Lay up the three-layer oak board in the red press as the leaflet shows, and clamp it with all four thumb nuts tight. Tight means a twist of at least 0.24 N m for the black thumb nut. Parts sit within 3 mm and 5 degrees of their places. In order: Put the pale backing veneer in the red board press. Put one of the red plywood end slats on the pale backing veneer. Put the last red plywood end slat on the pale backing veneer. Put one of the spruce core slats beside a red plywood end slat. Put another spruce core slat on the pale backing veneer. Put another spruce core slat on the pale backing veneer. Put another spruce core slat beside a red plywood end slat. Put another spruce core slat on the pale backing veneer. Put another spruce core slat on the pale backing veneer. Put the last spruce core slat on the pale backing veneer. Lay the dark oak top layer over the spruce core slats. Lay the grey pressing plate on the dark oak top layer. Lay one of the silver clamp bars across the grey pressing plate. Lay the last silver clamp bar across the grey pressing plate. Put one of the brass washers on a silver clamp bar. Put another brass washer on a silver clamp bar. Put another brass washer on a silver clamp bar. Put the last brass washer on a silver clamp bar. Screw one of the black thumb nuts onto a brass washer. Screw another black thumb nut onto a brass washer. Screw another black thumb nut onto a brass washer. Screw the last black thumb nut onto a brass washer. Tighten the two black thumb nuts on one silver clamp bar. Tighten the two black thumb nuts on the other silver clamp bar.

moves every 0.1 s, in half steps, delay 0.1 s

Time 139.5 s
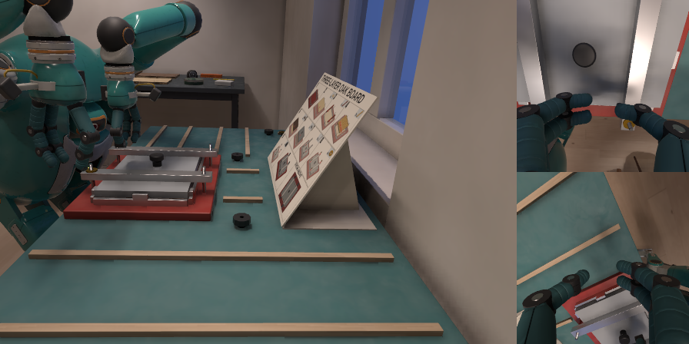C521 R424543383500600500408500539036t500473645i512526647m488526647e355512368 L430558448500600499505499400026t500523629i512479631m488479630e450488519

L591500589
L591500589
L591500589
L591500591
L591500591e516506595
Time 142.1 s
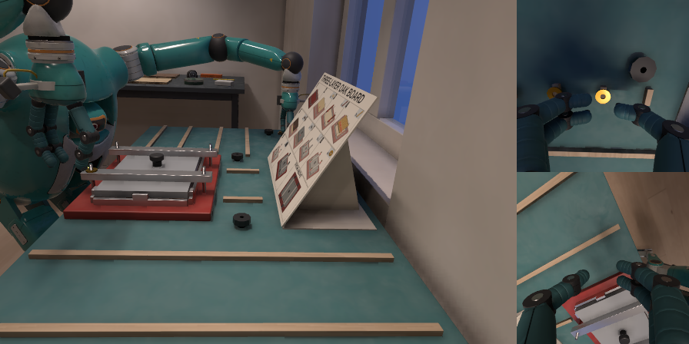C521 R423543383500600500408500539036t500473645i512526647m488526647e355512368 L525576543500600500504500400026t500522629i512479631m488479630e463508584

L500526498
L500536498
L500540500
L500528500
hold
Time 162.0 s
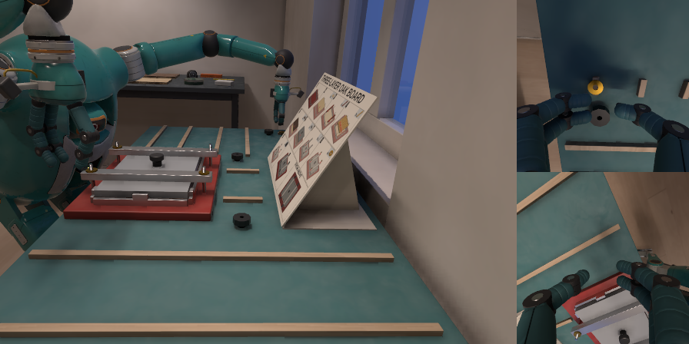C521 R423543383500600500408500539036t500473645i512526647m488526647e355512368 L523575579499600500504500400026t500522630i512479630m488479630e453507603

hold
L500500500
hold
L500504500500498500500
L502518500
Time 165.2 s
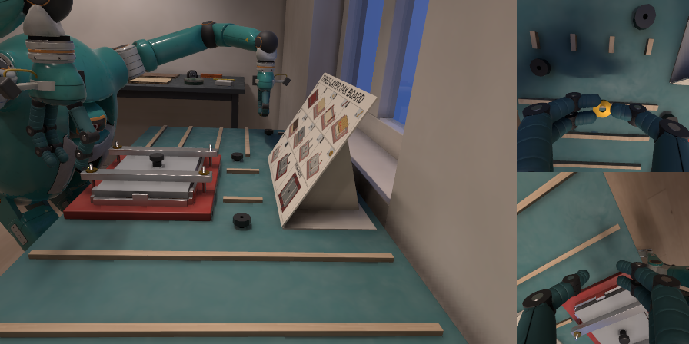C521 R423543383500600500408500539036t500473645i512526647m488526647e355512368 L502560539500600500505500400013t500517629i512489630m488485630e455496595

L443498396
L443500396
L443502394e520486432
L443504396
L443504396
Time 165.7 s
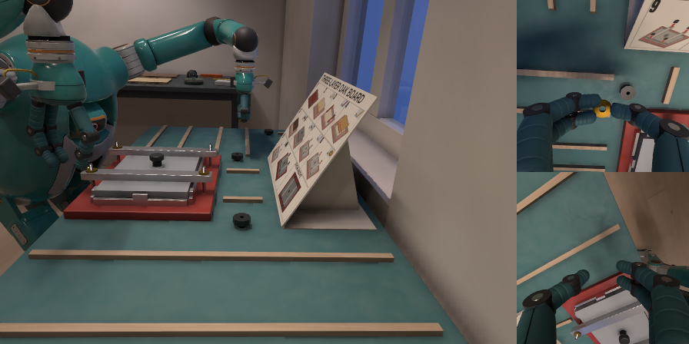C521 R423543383500600500408500539036t500473645i512526647m488526647e355512368 L484559507500600500505500400013t500517629i512490630m488485630e461493577

L443506396
L443508396e509494408
L443508396e502492405
L450508410
L461508433
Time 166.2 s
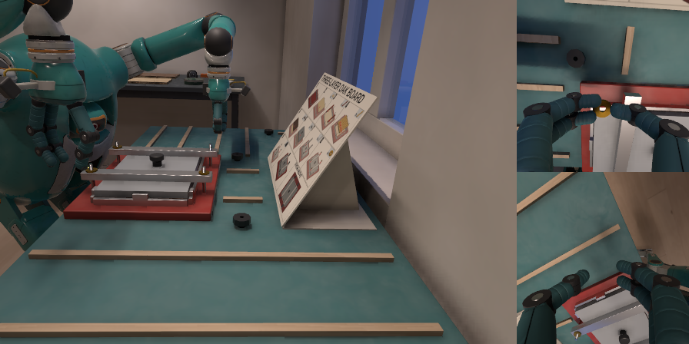C521 R423543383500600500408500539036t500473645i512526647m488526647e355512368 L470561481500600500505500400013t500517629i512490630m488485630e463492553

L477504458
L492500481
L499500496
Lt500497499i500501500m500503500
hold
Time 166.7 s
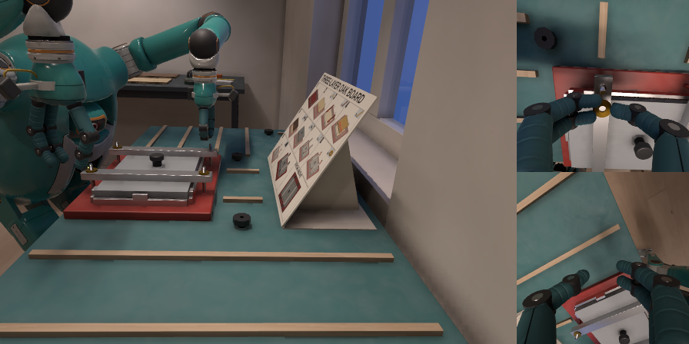C521 R423543383500600500408500539036t500473645i512526647m488526647e355512368 L466562473500600500505500400013t500517629i512490630m488485630e462493547

hold
L511506502m500503499
L519514502
L517518503
L511516502
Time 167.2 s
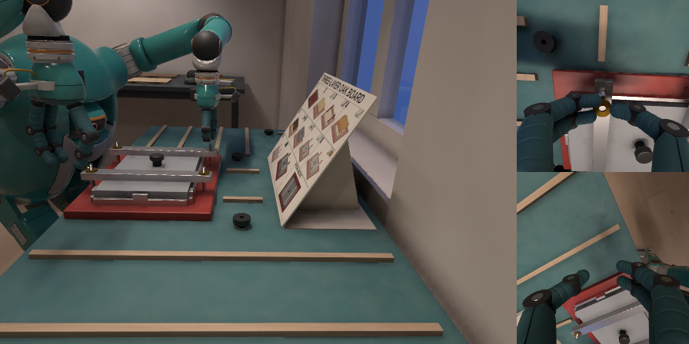C521 R423543383500600500408500539036t500473645i512526647m488526647e355512368 L468564474500600500505500400013t500517630i512490630m488485631e463494547

L506510501
L504506499
L500504500
L496502501i500501499
L498502498m500503498
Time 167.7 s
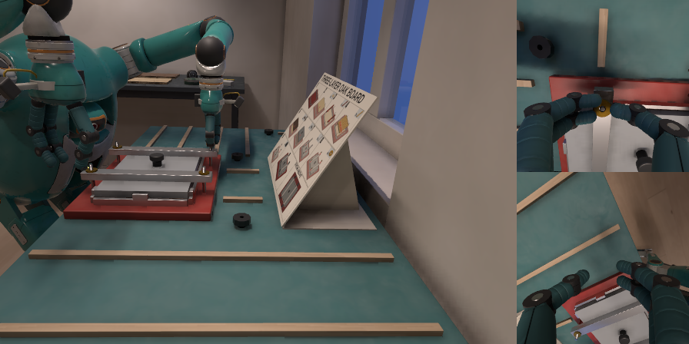C521 R423543383500600500408500539036t500473645i512526647m488526647e355512368 L469566474500600500505500400013t500517630i512490630m488485631e463495547

hold
L500502500
L500504500
hold
hold
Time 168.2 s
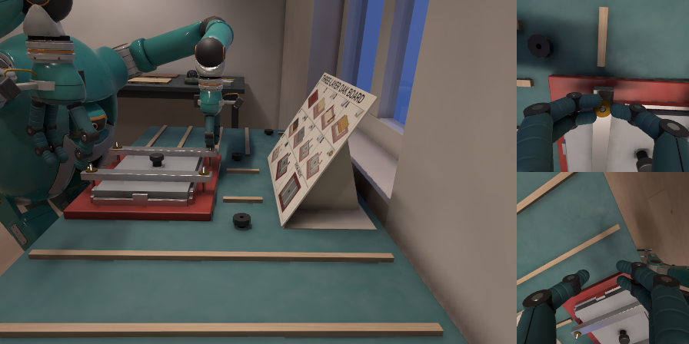C521 R423543383500600500408500539036t500473645i512526647m488526647e355512368 L469567474500600500505500400013t500517630i512490630m488485631e463496547

hold
R500498500t500497500i500503500m500503500 L500506500t500498499m500502499
L500512500t500501500i500501500m500501500
R500498500 L500512500t500502500i500498500m500498500
R500498500 L500508500t500503500i500497500m500497500
R500496500 Lt500504500i500495500m500495500
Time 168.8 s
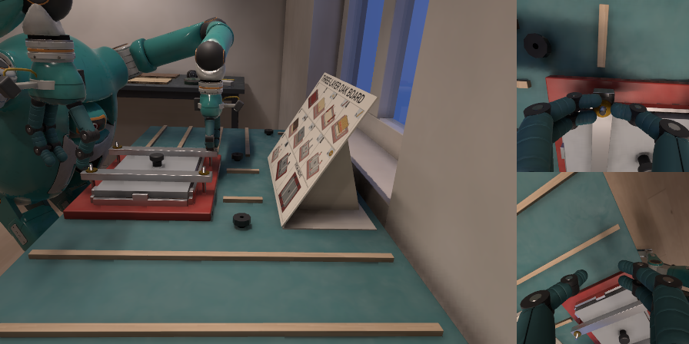C521 R423543383500600500408500539041t500470645i512529647m488529647e355512368 L469569474500600500505500400016t500519630i512489630m488484631e464497547

R502492500 L500494500i500492500
R509474502500502500500e511486504 L498464502t500501499m500498500
R520462506500508500500e522474508 L496436509500492500500
R555492517500526500500e552482512 L480438539500462500500t500499500e486454540
R592534527500544500500e583504515 L460454570500430500500e482448571
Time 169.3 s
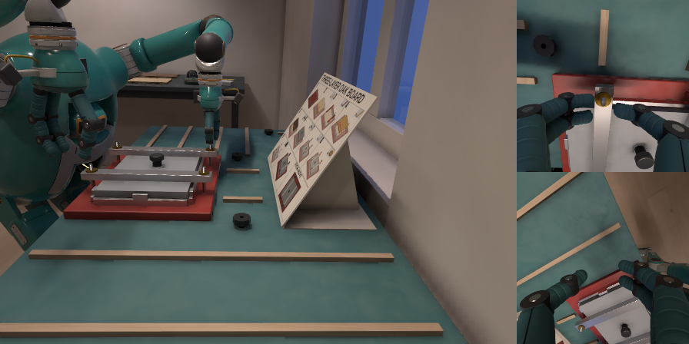C521 R427537384500600500410500544041t500470645i512529647m488529647e362509370 L468560475500600500511500401023t500521629i512481630m488481631e462490551

R609554532500552500500e597520522 L453466588500414502500e480452586
R611556532498554498500 L450472592500408502500
R609556532498554498500 L447474595500406502500
R609558532500552498500 L447474595500406502500
R611556530499552496500 L448474593500406502500
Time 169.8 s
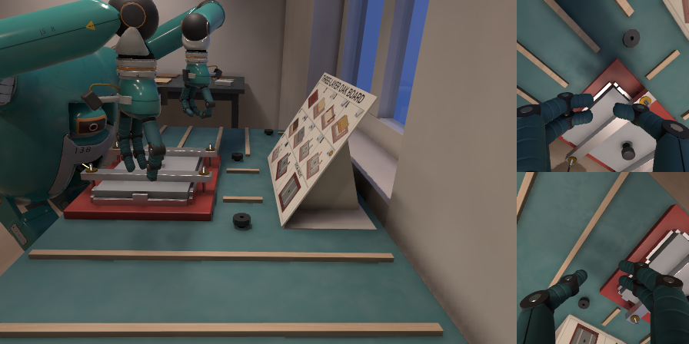C521 R457552392499600500442499581042t500470645i512529647m488529647e389516380 L454551500500600499581499441023t500521630i512481630m488481631e454480577

R611556530497554497500 L451476588500412502500
R607556530497552497500 L462480570502430502500e476508569
R602552527497548497500 L472486551502450502500e490522547
R586544520499540496500 L485494528502472502500
R565532517500532498500
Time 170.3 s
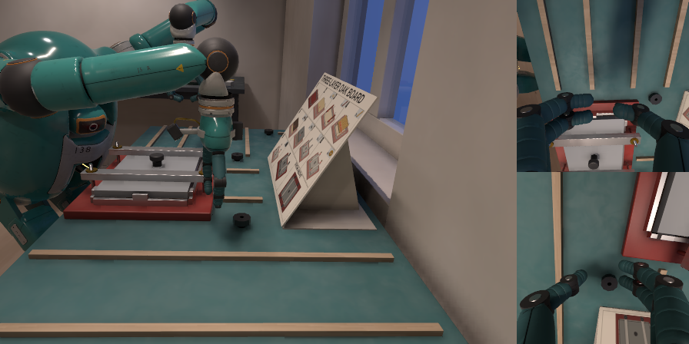C521 R486567401499600500486500599042t500470645i512529647m488529647e414520402 L444546519501600500600500503023t500521630i512481630m488481631e448482593

R534518507500518498500
R511506502
hold
hold
hold
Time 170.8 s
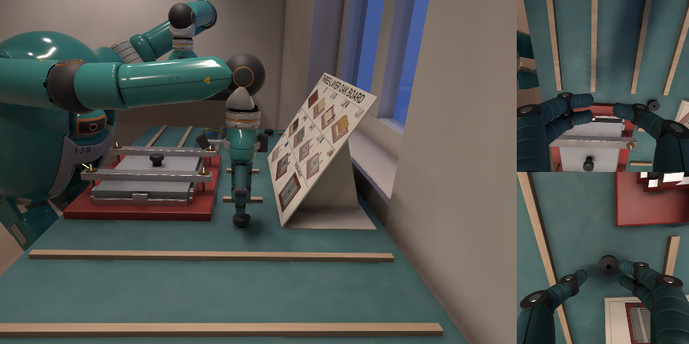C521 R492570403500600500497500600042t500470645i512529647m488529647e418521408 L444546519500600500600500504023t500521630i512481630m488481631e448482593

hold
hold
R500502498
hold
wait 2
R500518510498500500500
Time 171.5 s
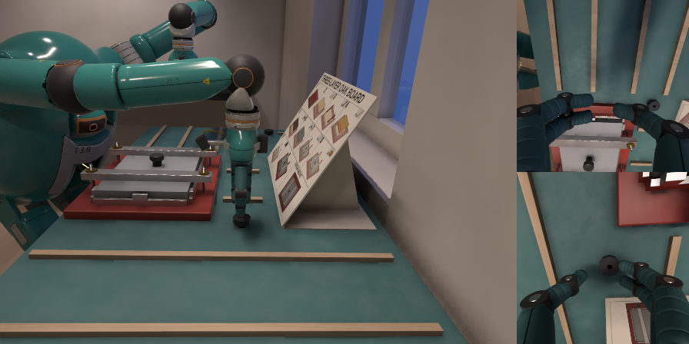C521 R492570403500600500497500600042t500470645i512529647m488529647e418521408 L444546519500600500600500504023t500521630i512481630m488481631e448482593

R502536518
R503542512
R501534504
R500522500
R500506500
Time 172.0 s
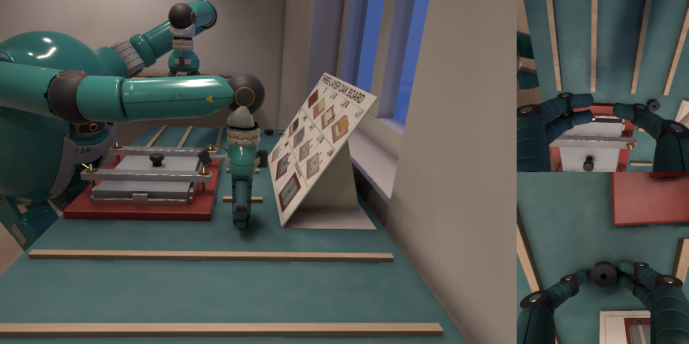C521 R492579405500600499497501600042t500470645i512529647m488529647e418526408 L444546519500600500600500504023t500521630i512481630m488481631e448482593

hold
hold
Rt500503500i500495500m500496500
Rt500511500i500489500m500489500
Rt500507499i500494499m500495499
Rt500501500i500497500m500498500
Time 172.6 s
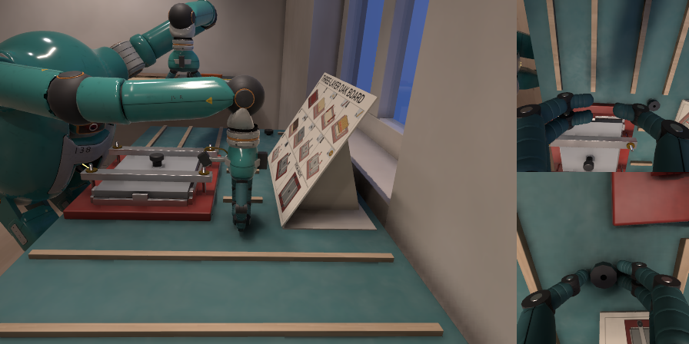C521 R492579405500600499497501600030t500476645i512523647m488523647e418526408 L444546519500600500600500504023t500521630i512481630m488481631e448482593

Rt500506498i500494498m500495498
Rt500517494i500486495m500486496
Rt500527489i500479492m500479493
Rt500527488i500478492m500479493
Ri500478492
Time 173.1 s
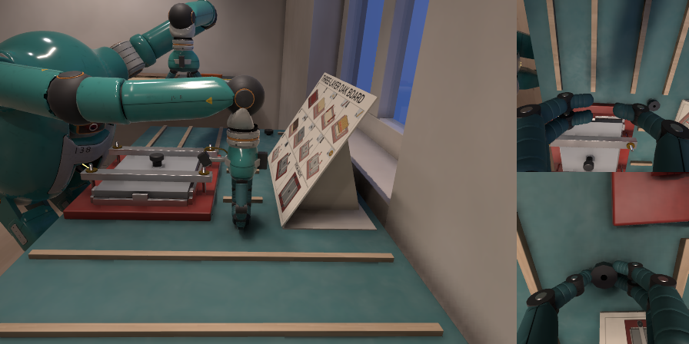C521 R492579405500600499497501600025t500478645i512521646m488521646e418526408 L444546519500600500600500504023t500521630i512481630m488481631e448482593

R500490500
R500480500500498500500
R495464503500496500500m500479492
R485452505500492500500e489470478
R462444512500478500500e464474448
